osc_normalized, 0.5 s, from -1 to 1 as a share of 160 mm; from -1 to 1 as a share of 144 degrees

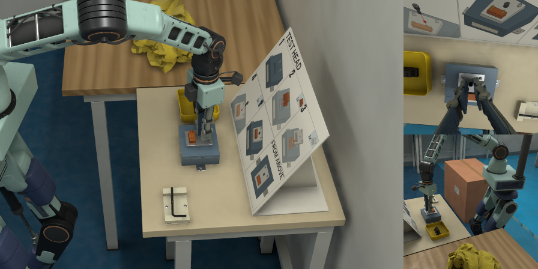R 532 172 867, 0 0 -100, 56 -83 0, 14. Base. Camera 663 -1117 2082, -8 72 -69, 99 13 3

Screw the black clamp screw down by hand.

[0.000, 0.000, 0.000, 0.000, 0.000, -0.002, 1.00, 0.000, 0.000, 0.000]
